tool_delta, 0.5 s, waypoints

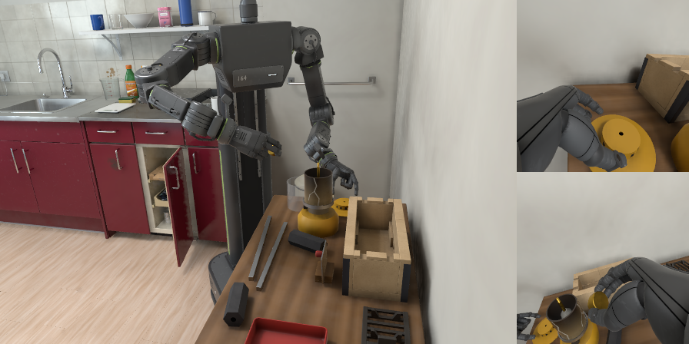R 17 343 1009, 56 61 56, 71 0 -71, 20, tips 13 25 104, 20 57 105, 5 58 105, -9 36 47, -18 35 43. L 249 574 1222, -13 68 -72, -98 0 19, 41, tips 13 -3 105, 13 -78 105, 5 -37 54, -9 -35 48, -18 -35 43. Base. Camera 624, -2 37 93, 100 5 0

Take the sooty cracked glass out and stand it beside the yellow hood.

R500501500500500500485t502515495i499492498m500492497r500500500l500500500 L594538468491510508519t500514498i500489498m500500508r500501507l500501504 B500500500
